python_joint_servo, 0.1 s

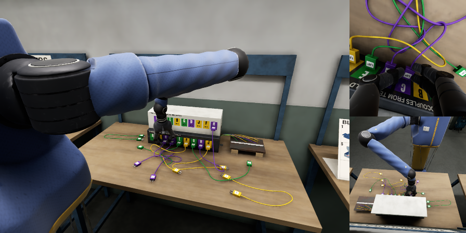R joints 93 37 -116 105 -58 -18 45, 794 -181 50, 28 4 -96, -32 94 -6, 15, tips 0 -19 174, 15 18 176, -15 19 177. Torso joints 808. Base. Camera -222 -562 667, 88 27 -38, 29 -96 -2
arm.servo_j([1.626, 0.653, -2.020, 1.838, -1.008, -0.309, 0.794])
arm.gripper.move(0.015)
arm.move_thumb(0.000, -0.019, 0.174)
arm.move_index(0.015, 0.018, 0.176)
arm.move_middle(-0.015, 0.019, 0.177)
torso.move(0.808)
base.move(0.000, 0.000, 0.000)

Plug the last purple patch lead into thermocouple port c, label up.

arm.servo_j([1.625, 0.649, -2.021, 1.817, -0.999, -0.300, 0.756])
arm.gripper.move(0.000)
arm.move_thumb(0.000, 0.007, 0.161)
arm.move_index(0.015, -0.002, 0.168)
arm.move_middle(-0.015, -0.004, 0.168)
